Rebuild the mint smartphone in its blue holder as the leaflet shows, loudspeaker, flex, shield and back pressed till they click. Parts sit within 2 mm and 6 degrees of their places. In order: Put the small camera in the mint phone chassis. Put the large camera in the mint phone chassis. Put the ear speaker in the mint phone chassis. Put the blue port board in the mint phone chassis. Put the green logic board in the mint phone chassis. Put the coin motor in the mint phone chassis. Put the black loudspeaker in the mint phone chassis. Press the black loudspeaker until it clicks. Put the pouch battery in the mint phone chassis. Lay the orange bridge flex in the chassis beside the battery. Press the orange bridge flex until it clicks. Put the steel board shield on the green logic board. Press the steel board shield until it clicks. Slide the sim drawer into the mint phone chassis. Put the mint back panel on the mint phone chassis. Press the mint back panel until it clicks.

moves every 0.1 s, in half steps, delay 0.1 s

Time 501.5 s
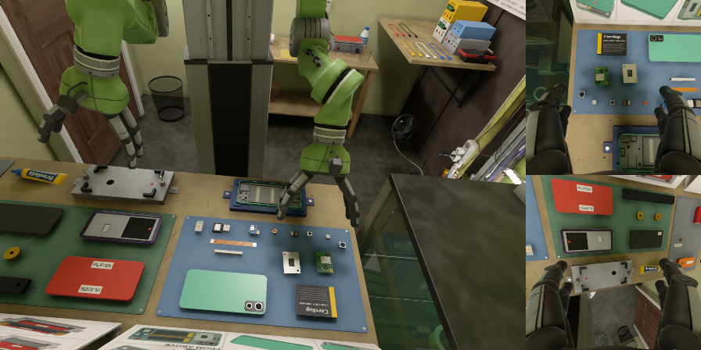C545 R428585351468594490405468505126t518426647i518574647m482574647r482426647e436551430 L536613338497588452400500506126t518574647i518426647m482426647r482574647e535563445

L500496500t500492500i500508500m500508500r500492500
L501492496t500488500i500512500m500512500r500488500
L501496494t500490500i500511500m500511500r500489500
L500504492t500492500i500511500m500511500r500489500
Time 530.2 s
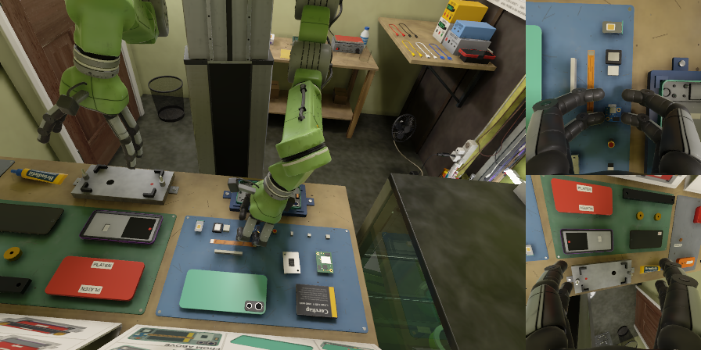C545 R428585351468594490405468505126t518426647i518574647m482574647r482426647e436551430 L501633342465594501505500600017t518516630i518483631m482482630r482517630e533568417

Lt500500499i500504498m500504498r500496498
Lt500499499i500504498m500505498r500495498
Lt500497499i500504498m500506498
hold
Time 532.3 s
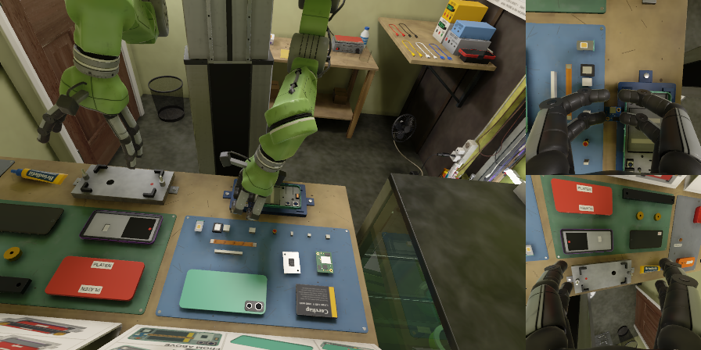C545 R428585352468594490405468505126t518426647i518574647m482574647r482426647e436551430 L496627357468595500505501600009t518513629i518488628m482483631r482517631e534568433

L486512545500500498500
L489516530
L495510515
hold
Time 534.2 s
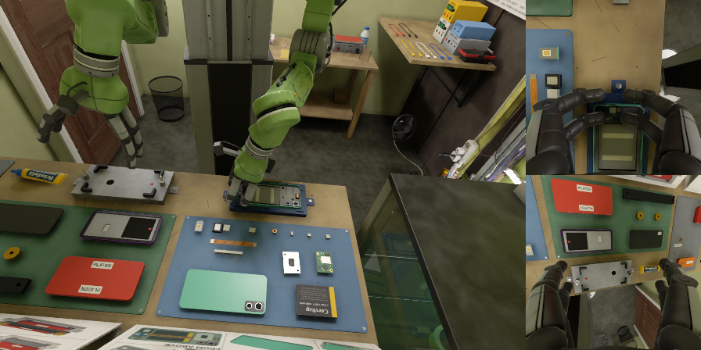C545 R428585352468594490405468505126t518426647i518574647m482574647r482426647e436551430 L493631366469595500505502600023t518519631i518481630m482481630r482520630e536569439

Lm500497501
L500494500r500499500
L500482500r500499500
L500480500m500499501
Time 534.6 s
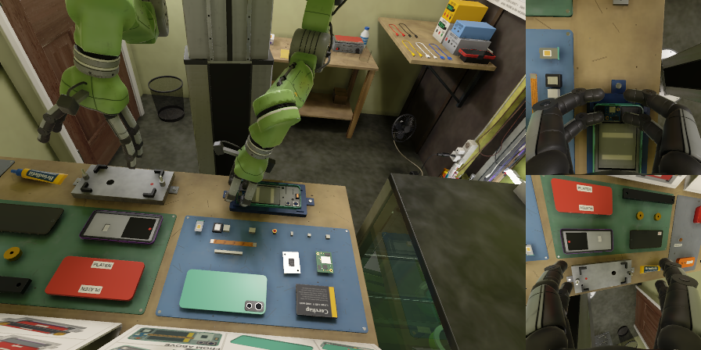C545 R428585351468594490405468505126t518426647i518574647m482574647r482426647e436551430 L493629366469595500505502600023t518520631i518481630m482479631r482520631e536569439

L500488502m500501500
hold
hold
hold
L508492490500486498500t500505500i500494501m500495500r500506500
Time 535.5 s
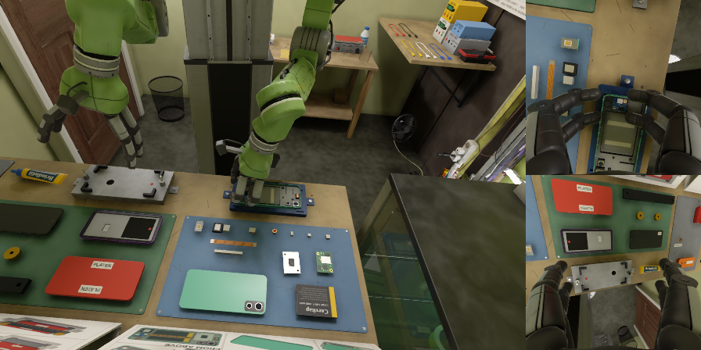C545 R428585351468594490405468505126t518426647i518574647m482574647r482426647e436551430 L497626361472596494486502599034t518525631i518475631m482475631r482525631e536567439

L540492462497462496500
L539494460495464497500
L541494458496464499500
L543496459496462499500
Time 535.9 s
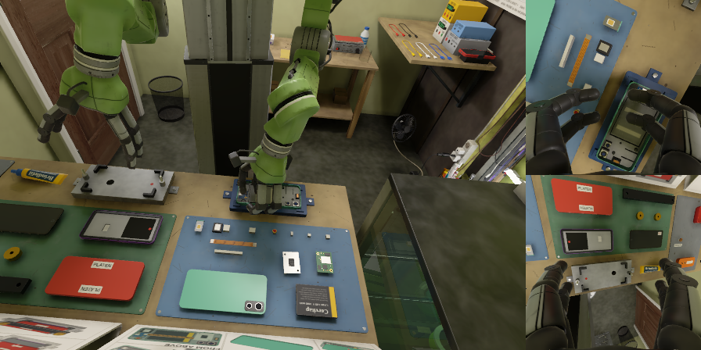C545 R428585351468594490405468505126t518426647i518574647m482574647r482426647e436551430 L505624352476596485460505592035t518525631i518475631m482474631r482526631e535567436

L543496459494462499500
L543498459494464501500
L545496459494464501500
L545498459492464501500
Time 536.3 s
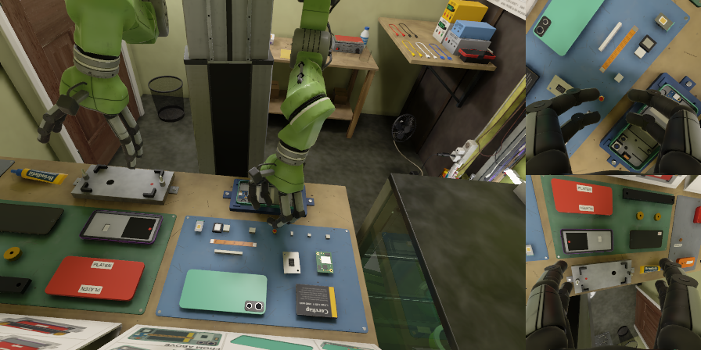C545 R428585351468594490405468505126t518426647i518574647m482574647r482426647e436551430 L513624344480595477439507579035t518525631i518475631m482474631r482526631e535567434

L545498459492464501500
L546500461493462503500
L546500461491462506500
L546502463491464506500
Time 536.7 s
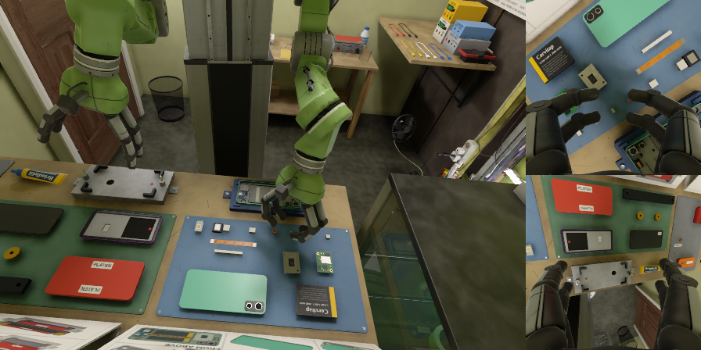C545 R428585351468594490405468505126t518426647i518574647m482574647r482426647e436551430 L524624333486593467418508557035t518525631i518475631m482474631r482526631e535568430

L544502463491466506500
L542504466491466506500
L543506468491464506500
L539508470489464508500
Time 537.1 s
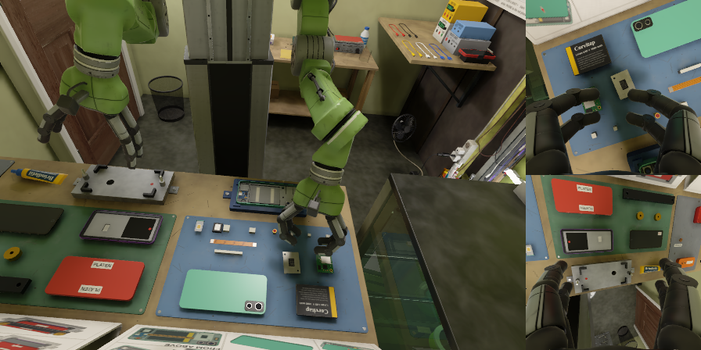C545 R428585351468594490405468505126t518426647i518574647m482574647r482426647e436551430 L534625325491591459406506534035t518525631i518475631m482474631r482526631e536569427

L537508471487466508500
L531514480489468508500
L524514485491474508500
L513510493495484505500
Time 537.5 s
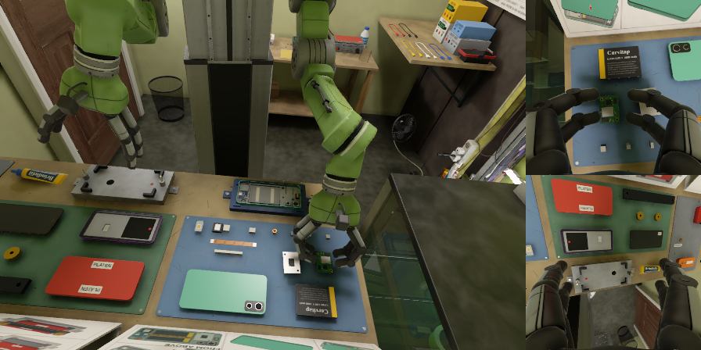C545 R428585351468594490405468505126t518426647i518574647m482574647r482426647e436551430 L541627319496587452401502512035t518525631i518475631m482474631r482526631e536570426

hold
hold
hold
L498508502
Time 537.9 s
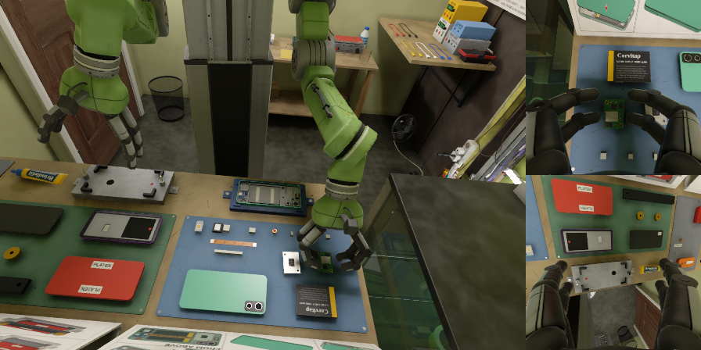C545 R428585351468594490405468505126t518426647i518574647m482574647r482426647e436551430 L542628318497586450400500505035t518525631i518475631m482474631r482526631e536570426

L496516503498500498500
L497518505
L499514504
hold
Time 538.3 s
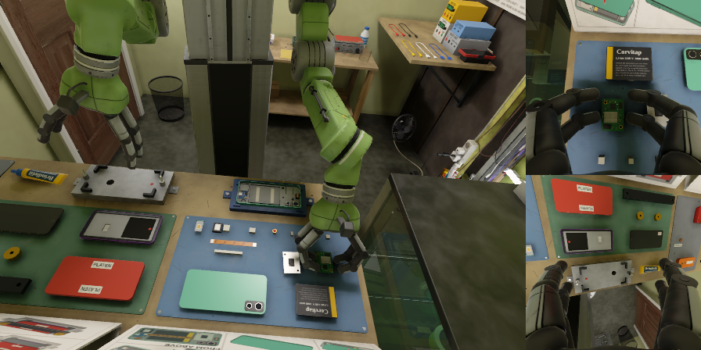C545 R428585351468594490405468505126t518426647i518574647m482574647r482426647e436551430 L542631318498586449400500505035t518525631i518475631m482474631r482526631e536571427

hold
hold
Lt500494500i500505500m500506500r500495500
hold
Li500505500r500495500
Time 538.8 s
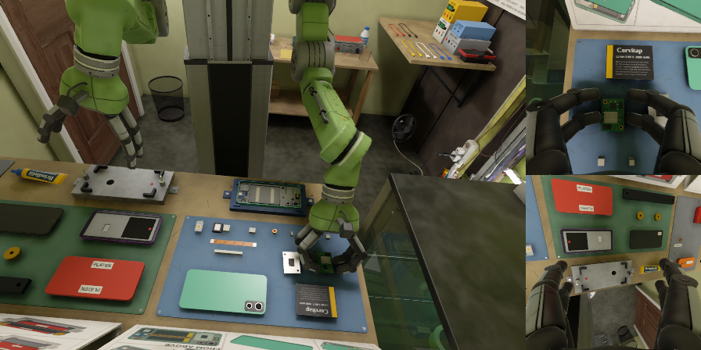C545 R428585351468594490405468505126t518426647i518574647m482574647r482426647e436551430 L542632318498586449400500505027t518521631i518478631m482478631r482523631e536571427

Lt500500499i500502499m500502499r500498499
Lt500499498i500504498m500505497r500495497
hold
hold
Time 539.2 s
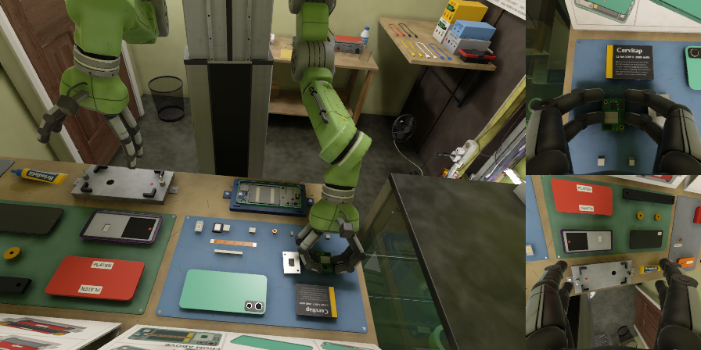C545 R428585351468594490405468505126t518426647i518574647m482574647r482426647e436551430 L542632318498586449400500505021t518519629i518482629m482479631r482522630e536571427

Lr500495498
L498494502
L498484502
L498478509
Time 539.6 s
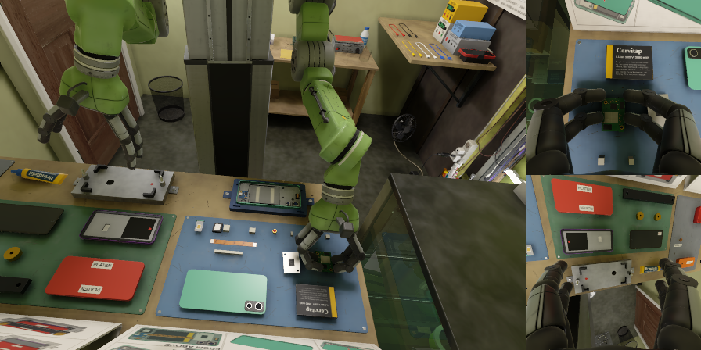C545 R428585351468594490405468505126t518426647i518574647m482574647r482426647e436551430 L542630318498586449400500505020t518519629i518483629m482479631r482522630e536571427

L493480518
L493486520
L496492511
hold
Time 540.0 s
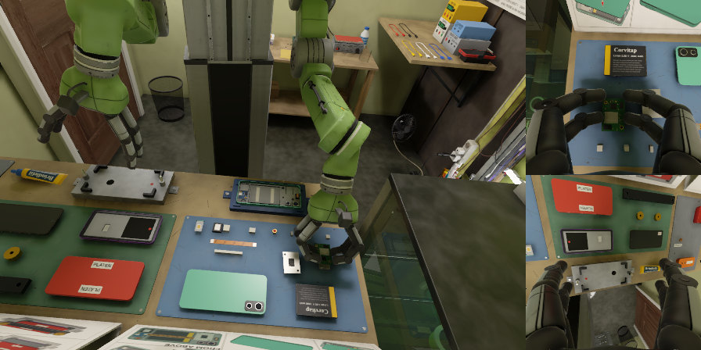C545 R428585351468594490405468505126t518426647i518574647m482574647r482426647e436551430 L541628321498586449400500505020t518519629i518483629m482479631r482522630e536570430

hold
hold
L494492522
L484484546502500500500e496502542
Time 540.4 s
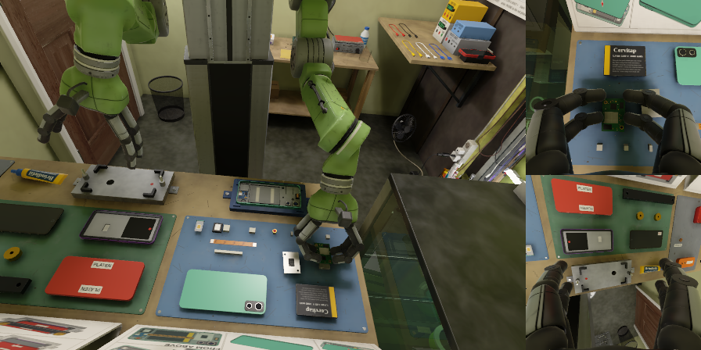C545 R428585351468594490405468505126t518426647i518574647m482574647r482426647e436551430 L540627322498586449400500505020t518519629i518483629m482479631r482522630e536570431

L476486568
L472488579502500502500
L468492587
L466498592
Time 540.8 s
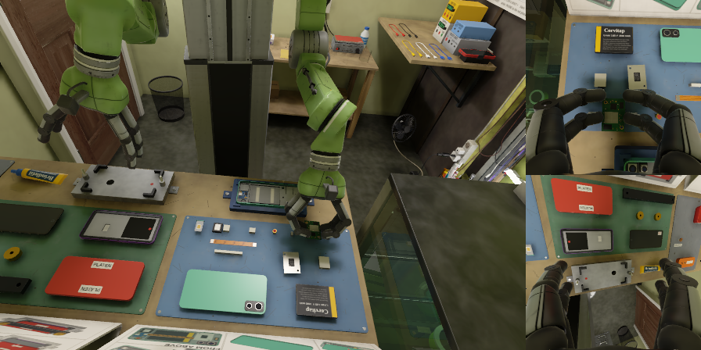C545 R428585352468594490405468505126t518426647i518574647m482574647r482426647e436551430 L535624338497587450400500505020t518519629i518483629m482479631r482522630e535569446

L466502592502500500500
Re500498500 L468506587e515494581
Re500496500 L470510579502500502500e519506570
L476514568502500502500e523506557
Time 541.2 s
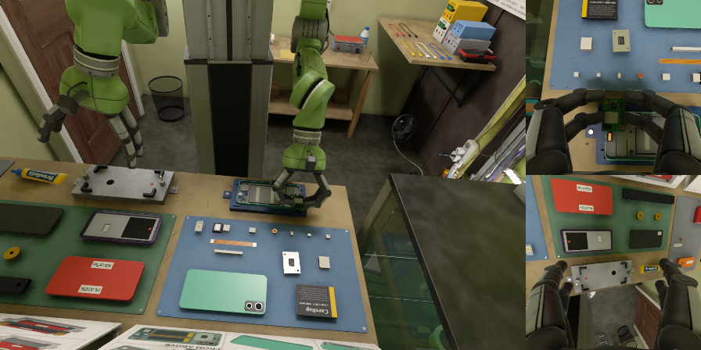C545 R428585352468594490405468505126t518426647i518574647m482574647r482426647e436551430 L528625356498587451400500505020t518519629i518483629m482479631r482522630e538567464

Re500502500 L483516550e520508539
L488518533502500500500e515508524
L493512516e508504511
L497506507e503502504
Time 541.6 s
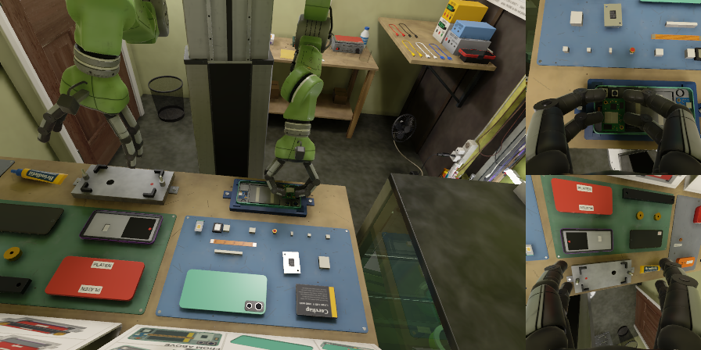C545 R428585352468594489405468505126t518426647i518574647m482574647r482426647e436551430 L526628364498588452400500505020t518519629i518483629m482479631r482522630e541568469

hold
hold
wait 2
L500502500502500502500
L500506498504500501500
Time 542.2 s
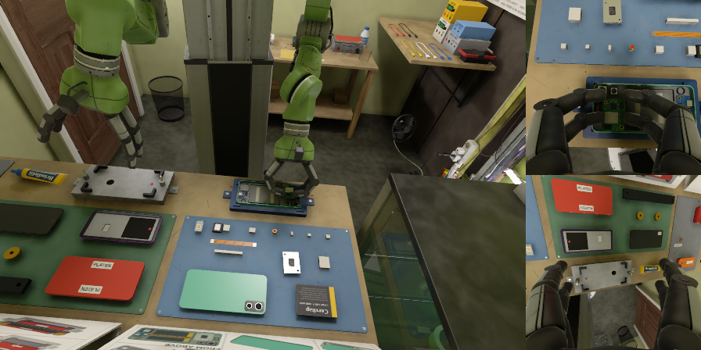C545 R428585352468594489405468505126t518426647i518574647m482574647r482426647e436551430 L525629364498588452400500505020t518519629i518483629m482479631r482522630e541569469

hold
hold
hold
L500502502
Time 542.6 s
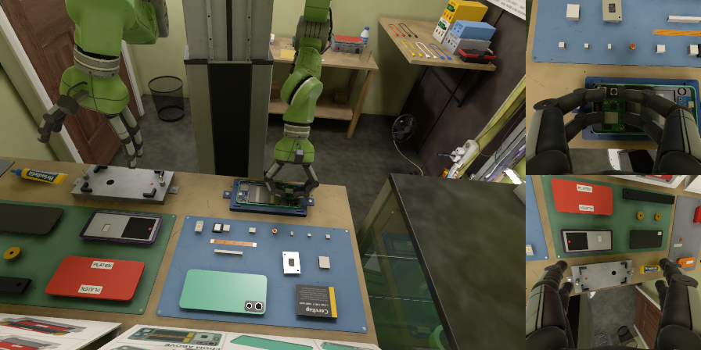C545 R428585352468594490405468505126t518426647i518574647m482574647r482426647e436551430 L525630364497589454400499505020t518519629i518483629m482479631r482522630e541569469

hold
hold
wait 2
L502502502
L502502500
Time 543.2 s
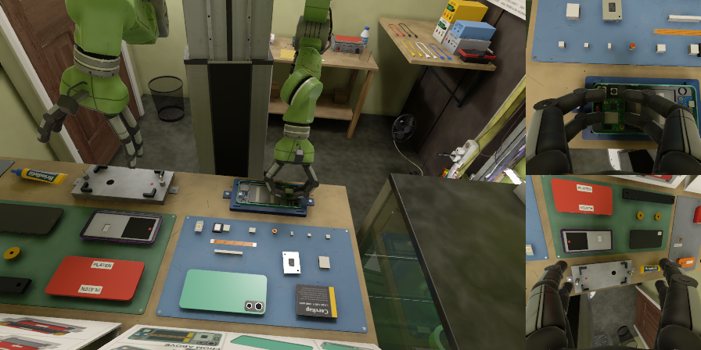C545 R428585352468594490405468505126t518426647i518574647m482574647r482426647e436551430 L525630364497589454400499505020t518519629i518483629m482479630r482522630e541569469

hold
hold
L500502502496502503500
L502500502494504503500
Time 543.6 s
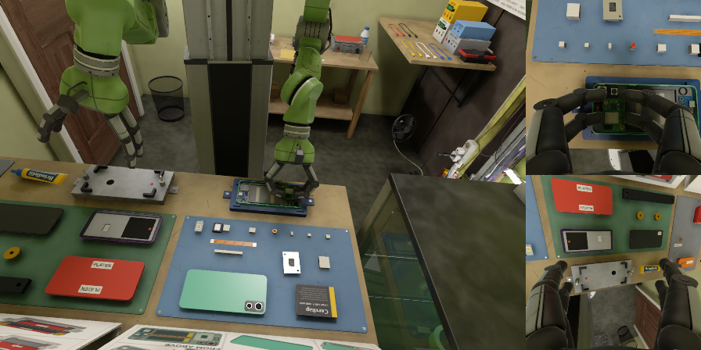C545 R428585352468594489405468505126t518426647i518574647m482574647r482426647e436551430 L526630364497589454400499505020t518519629i518483629m482479630r482523631e541569468

hold
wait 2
Lt500501500i500499500m500504499r500495498
Lt500503501i500497501m500501500r500498499
Lt500505502i500494502m500497501r500501500
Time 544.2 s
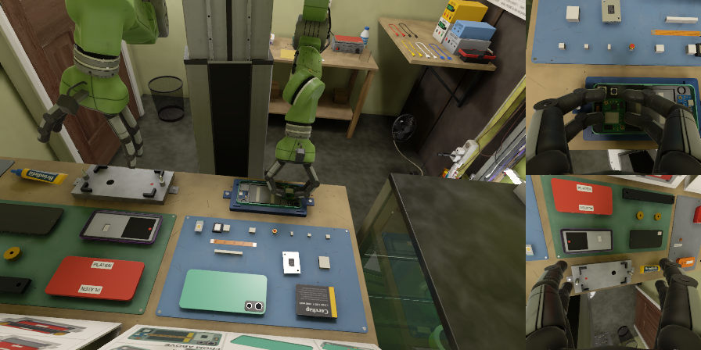C545 R428585352468594489405468505126t518426647i518574647m482574647r482426647e436551430 L526630364496587452400498506021t518519629i518483629m482479630r482523631e540569470

Li500493502m500496501r500502500
Lt500503501i500495501m500495501
Lm500495501
Lm500495501
